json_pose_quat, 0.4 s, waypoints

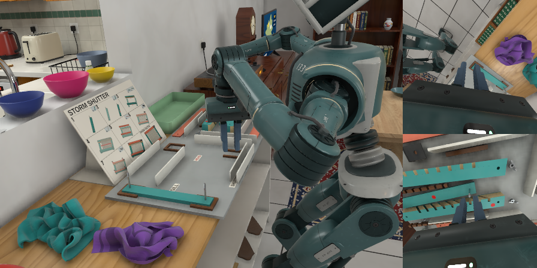R 492 -393 119, 0 0 -100, -7 100 0, 16. L 256 330 254, 0 0 -100, 91 41 0, 18. Base. Camera 44 1078 616, 33 -86 -39, -94 -34 -5
{"right": {"position": [0.492, -0.393, 0.119], "rotation": [0.001, 0.036, -0.999, 0.000], "gripper": 0.016}, "left": {"position": [0.256, 0.330, 0.254], "rotation": [0.001, -0.542, -0.840, 0.002], "gripper": 0.018}, "base": [0.000, 0.000, 0.000]}

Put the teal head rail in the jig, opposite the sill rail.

{"right": {"position": [0.492, -0.393, 0.055], "rotation": [0.000, 0.037, -0.999, 0.001]}, "left": {"rotation": [0.002, -0.542, -0.840, 0.001]}}
